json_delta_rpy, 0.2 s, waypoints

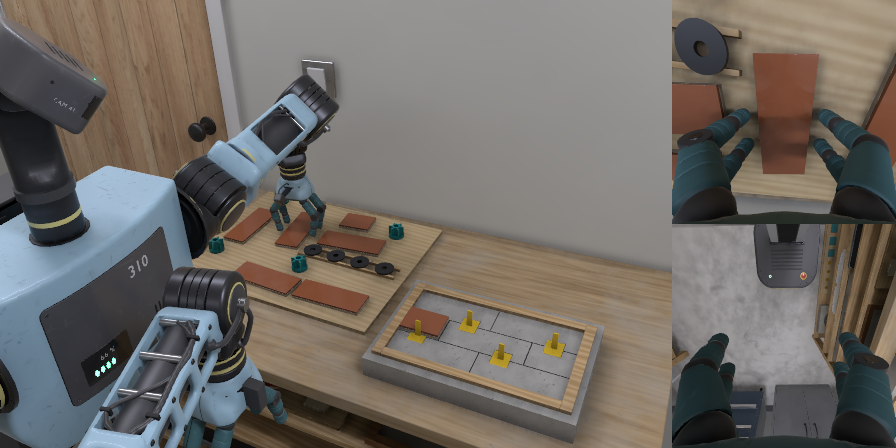R 284 -20 212, 0 0 -100, 0 100 0, 112, tips 19 -66 131, 19 66 131, -19 66 131, -19 -66 131. L -86 699 29, 0 0 -100, -99 -10 0, 70, tips 19 43 131, 19 -43 131, -19 -43 131, -19 43 131. Base. Camera 676 -406 832, -44 73 -52, 88 47 -7

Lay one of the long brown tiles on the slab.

{"right": {"position": {"x": 0.0, "y": -0.2, "z": -0.1}}, "left": {"position": {"x": -0.4, "y": 0.4, "z": -3.9}, "rotation": {"roll": 0.2, "pitch": 0.0, "yaw": 0.0}, "thumb": {"thumb_x": 0.0, "thumb_y": 0.2, "thumb_z": 0.0}, "index": {"index_x": 0.0, "index_y": -0.4, "index_z": 0.0}, "middle": {"middle_x": 0.0, "middle_y": -0.3, "middle_z": 0.0}, "ring": {"ring_x": 0.0, "ring_y": 0.1, "ring_z": 0.0}}}
